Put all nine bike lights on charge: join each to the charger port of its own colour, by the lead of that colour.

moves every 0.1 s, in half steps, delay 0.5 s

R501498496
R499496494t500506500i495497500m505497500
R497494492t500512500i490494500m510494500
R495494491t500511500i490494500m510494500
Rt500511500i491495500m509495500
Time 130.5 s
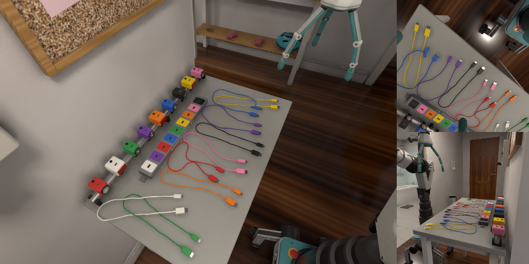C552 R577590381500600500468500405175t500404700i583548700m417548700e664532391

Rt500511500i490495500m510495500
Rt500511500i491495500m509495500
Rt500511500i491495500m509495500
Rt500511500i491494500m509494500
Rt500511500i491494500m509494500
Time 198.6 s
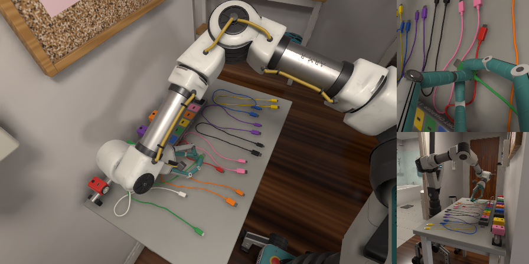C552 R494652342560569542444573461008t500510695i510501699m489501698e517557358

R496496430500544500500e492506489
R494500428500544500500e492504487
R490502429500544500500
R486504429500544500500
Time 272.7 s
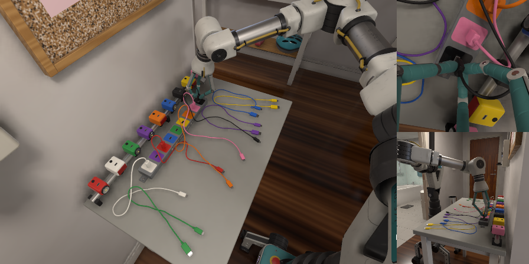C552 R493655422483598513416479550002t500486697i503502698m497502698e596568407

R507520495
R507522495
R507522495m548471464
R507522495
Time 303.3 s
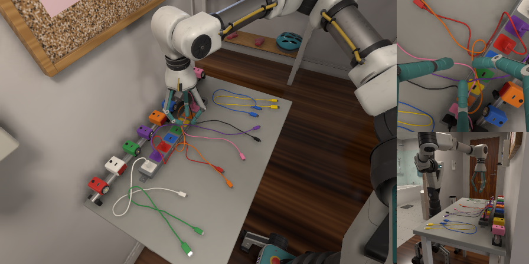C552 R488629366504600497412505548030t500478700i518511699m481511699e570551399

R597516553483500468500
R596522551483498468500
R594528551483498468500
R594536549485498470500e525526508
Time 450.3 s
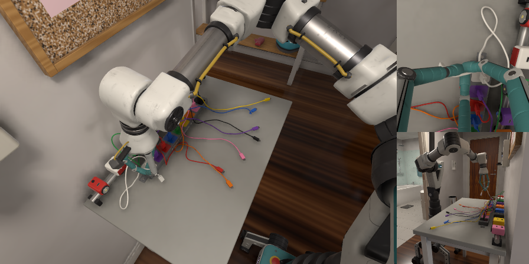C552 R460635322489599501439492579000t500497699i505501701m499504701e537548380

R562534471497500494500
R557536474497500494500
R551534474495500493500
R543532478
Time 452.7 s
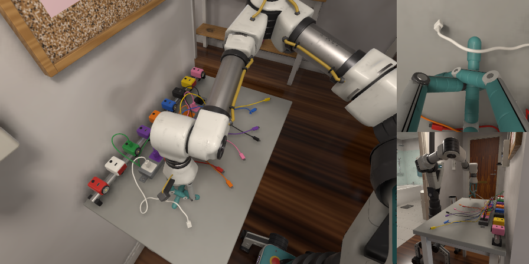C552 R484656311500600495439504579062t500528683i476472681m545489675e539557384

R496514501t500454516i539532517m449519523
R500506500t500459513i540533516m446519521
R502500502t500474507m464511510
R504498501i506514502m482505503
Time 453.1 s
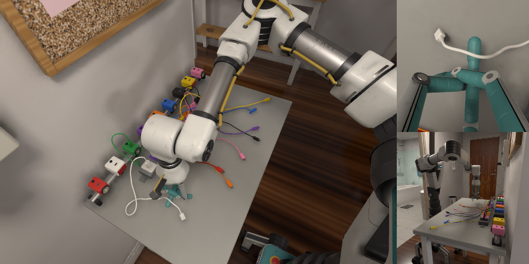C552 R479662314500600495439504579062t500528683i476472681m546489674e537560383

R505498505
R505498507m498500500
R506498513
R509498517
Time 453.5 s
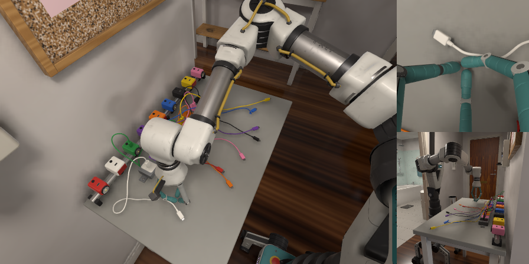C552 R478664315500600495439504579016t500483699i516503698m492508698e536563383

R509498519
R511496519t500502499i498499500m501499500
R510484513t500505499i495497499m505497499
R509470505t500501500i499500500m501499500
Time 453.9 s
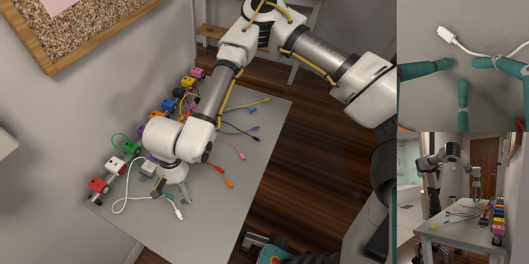C552 R478664316500600495439504579029t500479700i518510699m482511699e537563384

R509458493495494497500t500504499i495497498m506497498e510478503
R508458485491488491500t500498501i501501501m499501501
R508464483484482484500i502501501m498501501
R506472483479476479500
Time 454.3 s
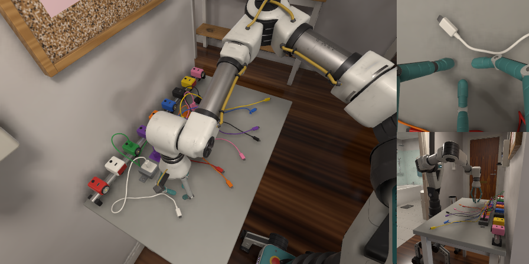C552 R480664320499600495439504579027t500480699i517510699m482510699e540563386

R503478481476474475500
R503480479476472475500
R505482477478472473500
R506486475480472473500
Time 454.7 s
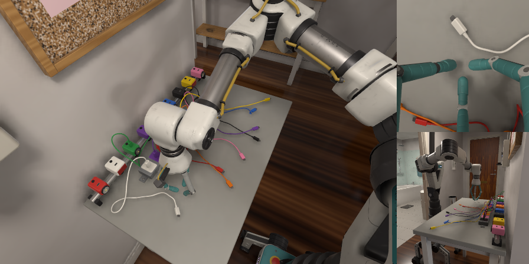C552 R481658319502600492436508577022t500482699i515509699m485509699e542560387

R506488475480472471500
R506490473482470470500
R506492473484470470500
R508494473484472470500
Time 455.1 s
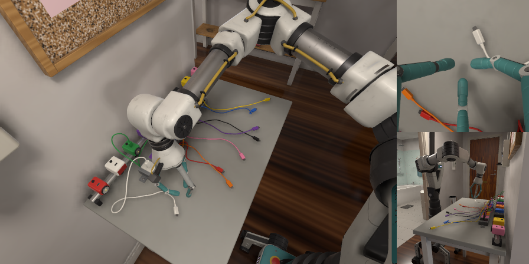C552 R483654315518596480428527564026t500480700i517510699m484509699e540562386

R510498472485472470500e448532447
R512502474487474469500e447532443
R511504476490474471500
R511506480492478475500
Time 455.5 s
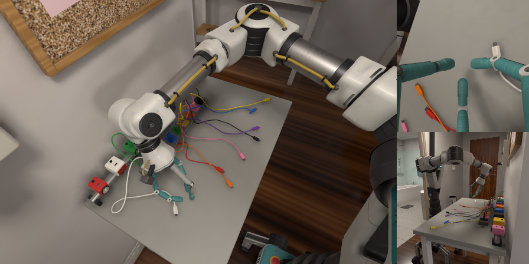C552 R486652311539589474425546547026t500480700i517510699m484509699e533567381

R510506484493482481500
R508506489496486484500
hold
hold
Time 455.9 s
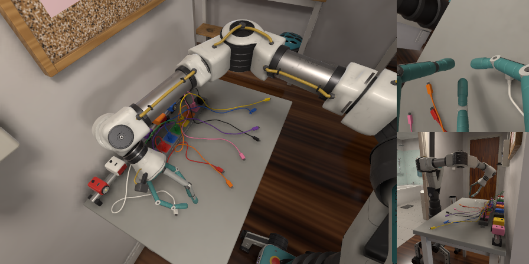C552 R488651307558578475428563530026t500480700i517510699m484509699e524572372

R502498498
hold
hold
hold
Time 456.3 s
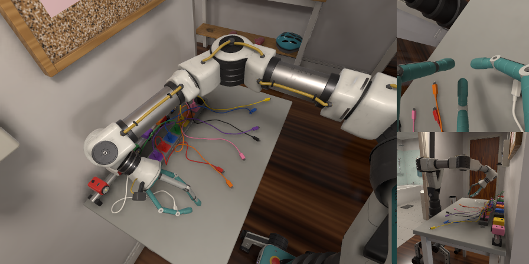C552 R491652305569569479434572520026t500480700i517510699m484509699e518577365

R494490499500506500500
R488484498500514500500
R482478501500524500500
R480478501500530500500
R476478503500536502500
R474478502500540502500
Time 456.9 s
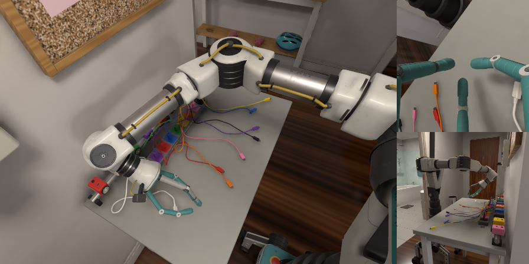C552 R491652305570568479434573519026t500480700i517510699m484509699e517578364

R470478502500544502500
R470480502500544500500e524486529
R470482502500544500500
R472484502502544500500
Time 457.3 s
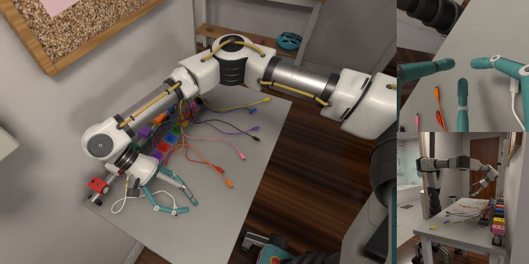C552 R488649305567568472437573527026t500480700i517510699m484509699e519577366

R472486500502544500500
R470490500500544502500
R467496497500544502500
R467504497500544502500
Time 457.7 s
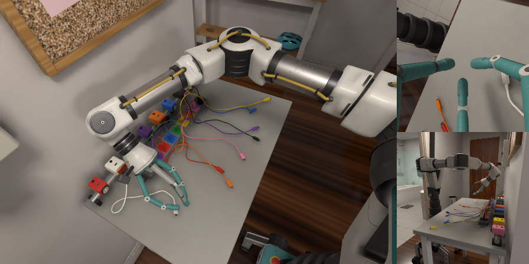C552 R482646304558569456445573541026t500480700i517510699m484509699e523575372

R475514494500544500500
R483522494500544500500e535500533
R493526495500540500500
R499526494502534502500
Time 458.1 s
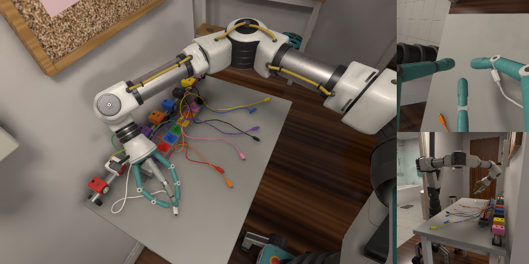C552 R476644304545569443457572555026t500480700i517510699m484509699e528573377

R503524493502526502500
R505522493502520500500
R503514495500512500500
hold
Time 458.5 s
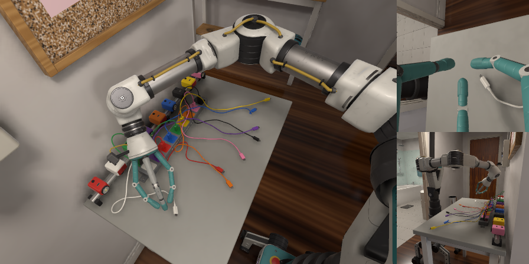C552 R470646303528569434473572564026t500480700i517510699m484509699e533573382

hold
hold
R510504501501500508500t500503499i498499500m502499500
R519510505500502516500t500505499i496497499m505497499
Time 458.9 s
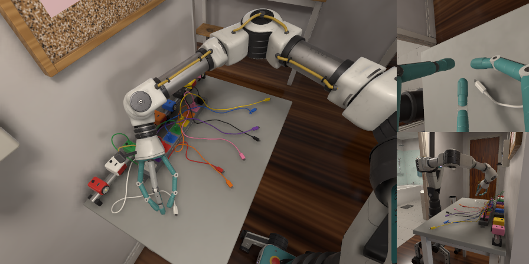C552 R469651302516570431484571568026t500480700i517510699m484509699e538572387

R530518514500502528500t500502500i499499500m501499500
R539526517499502536500
R539536517500502542500
R536542511498502545500
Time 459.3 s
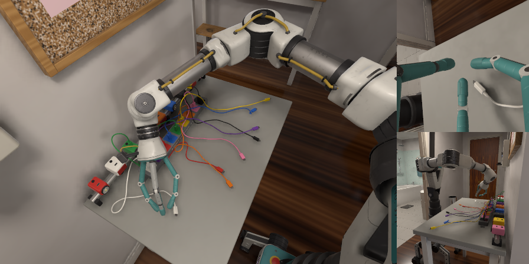C552 R470652302514570430485571569025t500481700i516509699m484509699e540573388

R525544506498502545500e572526534
R518542501498500543500
R510532499499500536500
R506522497500500528500
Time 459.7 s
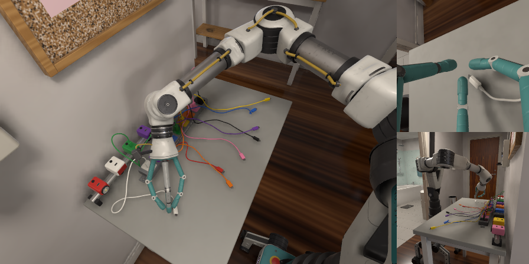C552 R474656304502571430475568569020t500483700i515508699m486508699e548574394

R504510497501502518500
hold
Rm498503501
Rt500503500i498499500m501502501
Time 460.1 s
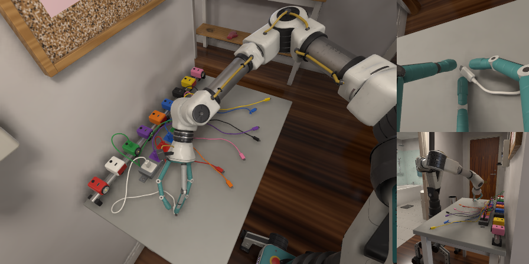C552 R476663306483568429458561568021t500483700i515508699m485508699e560577400

Rt500505500i496498500m503501501
R499502496t500505500m503500501
Rt500505500i496498500m503499501
Rt500505500i500501500m503499501
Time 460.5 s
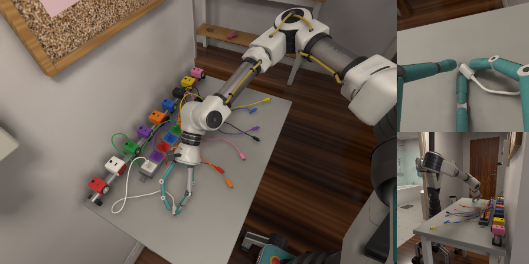C552 R477665306476566429453556568019t500483700i515508699m487505698e565579402

Rt500505500i500501500m504499500
Rt500505500m505498500
Rt500504500m505498500
Rt500502499i496498499m504499499
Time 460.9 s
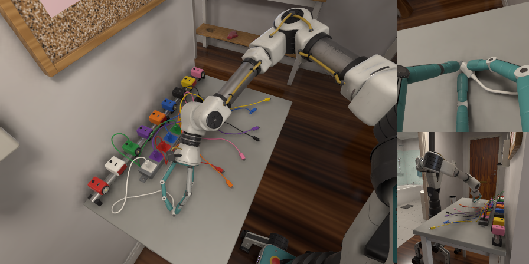C552 R476665306476566429453556568011t500489700i512506699m490504699e565579402

Rt500504498i493497498m506498497
R502500498
Rt500505498i494498498m507497497
R502500498
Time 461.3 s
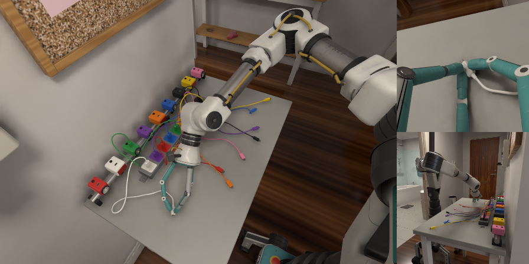C552 R476665306476566429453556568006t500495700i513507700m493503700e565580402

Rt500504499
hold
hold
Rt500502499i495500499m506498498
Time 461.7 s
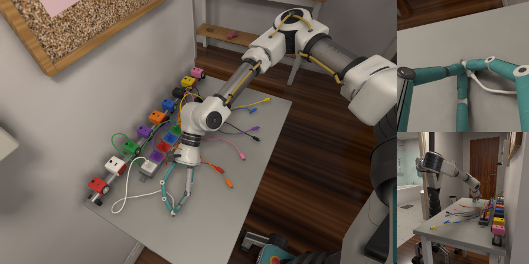C552 R476665306476566429453556568003t500496699i512505699m493503700e565580402

Rt500494500i499502500m500501499
Rt500487500i503505500m493505499
Rt500486501i505506501m490507500
Ri505505501m490507501
Rm489507502
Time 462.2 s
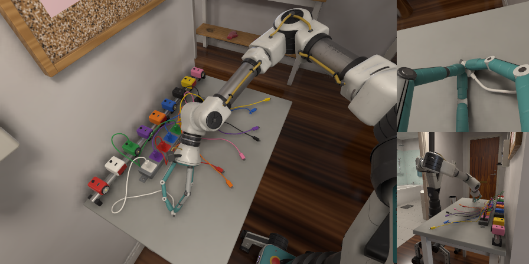C552 R476665306476566429453556568003t500497699i512504699m493503700e565580402

Rt500499500i501500500m489508502
Rm488508502
Rm488509503
Rm487510503
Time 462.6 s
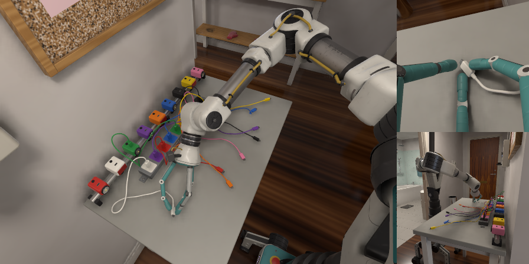C552 R476665306476566429453556568018t500482700i515509699m490505698e565580402

R504502497m487510503
R504500497m486511504
R502496498499498496500m485511504
R500488498500498488500m485512504
R493478495499498478500m485511504
R485466492499498468500
R478458487500498462500m490507502
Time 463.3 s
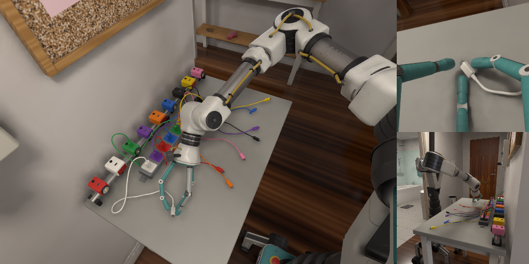C552 R476665306476566429453556568023t500481700i517510700m487506698e565579402

R471454484500498458500m498501500
R467454483502498455500m509494498
R467458481499498454500m511492498
R469466482500498458500m508494498e422486451
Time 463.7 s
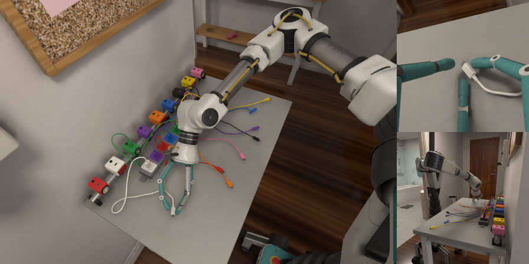C552 R476663306480567429456559568028t500481700i517510700m481512700e563578401

R476474485501498465500
R484482490501498478500
hold
R499496496
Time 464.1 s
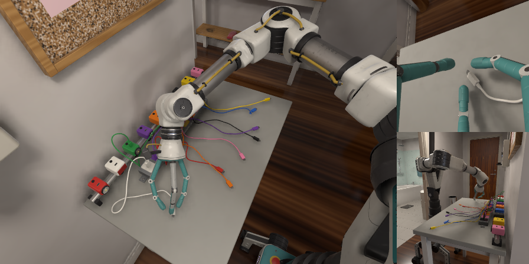C552 R473656304497570429470567568033t500481700i517510700m475516701e552575396

hold
hold
R506500499508502501500
R510504503514502502500
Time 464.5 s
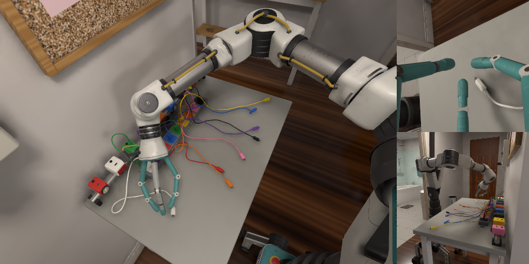C552 R469652302513569429485572568027t500481700i517510700m483510699e540573388

R517510506527504504500
R524518509535506505500
R524522509541508506500
R523524507543508506500
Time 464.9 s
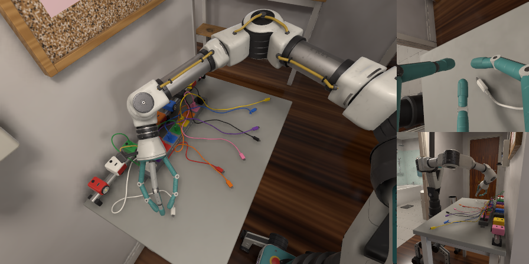C552 R469651302515569429486572568027t500481700i517510700m483510699e539573387

R521528503543508506500
R516530500543508506500e476428461
R512530496541508506500e468432450
R509528495541506506500e463434441
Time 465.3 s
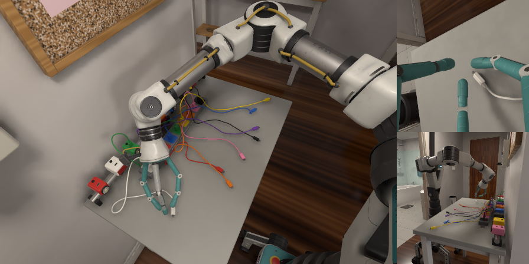C552 R471654303512578438486563576027t500481700i517510700m483510699e540567387

R505522493535506505500e463446441
R503514493529504504500
R499508494
R497506496508502501500
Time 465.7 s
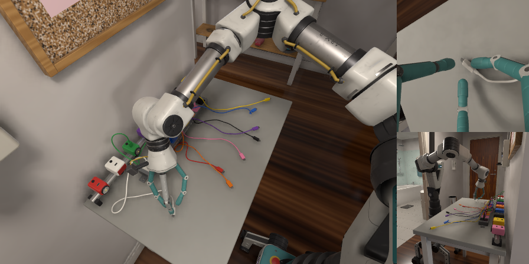C552 R475660306506592462489539592027t500481700i517510700m483510699e537552381

R494504499
R494502499
R493500497
R493500497
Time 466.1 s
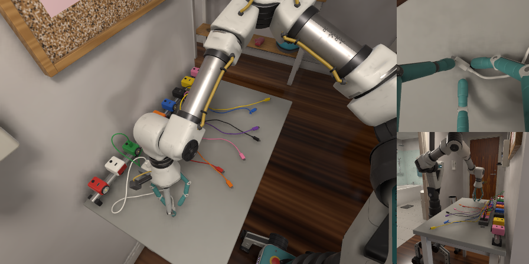C552 R475664307502598479491521597027t500481700i517510700m483510699e532544373

R493502497t500500499
R495502497
hold
hold
